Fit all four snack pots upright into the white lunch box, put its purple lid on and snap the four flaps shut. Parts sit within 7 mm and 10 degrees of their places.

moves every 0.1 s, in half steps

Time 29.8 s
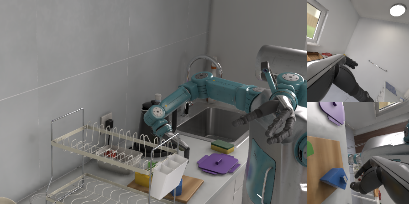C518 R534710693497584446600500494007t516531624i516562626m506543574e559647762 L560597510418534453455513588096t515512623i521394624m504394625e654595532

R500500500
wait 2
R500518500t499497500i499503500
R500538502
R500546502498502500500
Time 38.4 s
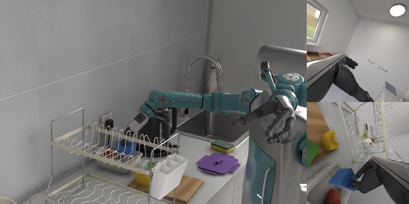C518 R481702735451584523457500410001t515534624i516556626m506545563e579668769 L560597510418534453455513588096t515512623i521394624m504394625e654596532

Re495572467
Re492572460
Re489570454
Re489548464
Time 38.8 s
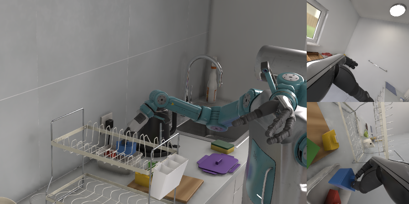C518 R481702735451584523457500410001t515534624i516556626m506545563e578683761 L560597510418534453455513588096t515512623i521394624m504394625e654596532

hold
hold
hold
R499510496496502497500
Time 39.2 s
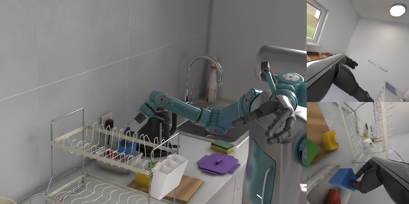C518 R481702735451584524456500410001t515534624i516556626m506545563e577686759 L560597510418534453455513588096t515512623i521394624m504394625e654596532

R499522494494502497500
R499542494
R500556498498502500500
R500562502
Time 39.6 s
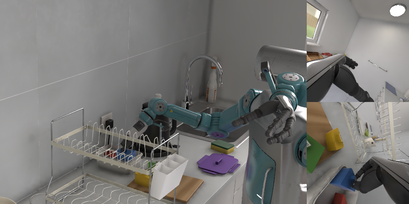C518 R481712734453585522455498411001t515534624i516556626m506545563e578689757 L560597510419534453455513588096t515512623i521394624m504394625e654596532

R499558504
R497548504
R499536504
R500520502
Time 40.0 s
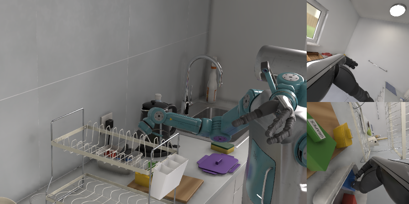C518 R480722735453585522455498411001t515534624i516556626m506545563e580692755 L560597510418534453455513588096t515512623i521394624m504394625e654596532

R500510502
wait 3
R500502500t501506498i501494498
Rt500501500i500500501
R500504500t500499500i500501500
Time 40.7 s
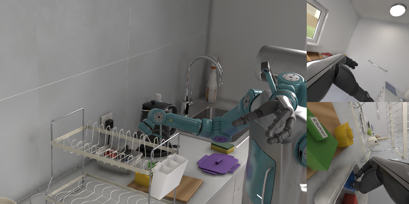C518 R480722735452585522455498411003t515533624i516557627m506545563e580693755 L560597510418534453455513588096t515512623i521394624m504394625e654596532

Rt500498500i500501500
Rt500498500i500502499
R500498500t501497500i500503500
R500466502i500504500
